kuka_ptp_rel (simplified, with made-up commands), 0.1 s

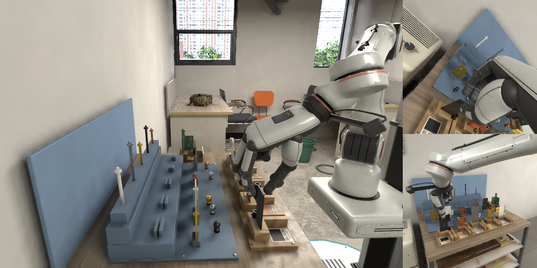R joints -49 4 103 -65 68 50, 526 325 91, 10 -17 -98, 99 -4 11, 18, tips 21 46 176, 34 87 178, 9 85 177, -14 58 85, -30 56 77. Torso joints 350. Base. Camera 675 801 359, -3 -96 -29, -100 4 0

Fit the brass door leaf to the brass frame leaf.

PTP_REL {A1 1.88, A2 2.01, A3 -2.43, A4 1.80, A5 -2.06, A6 -1.42}
GRIP(19.3)
SET_ring({ring_x 0.0, ring_y -0.5, ring_z 0.9})
SET_little({little_x 0.1, little_y -0.5, little_z 1.2})
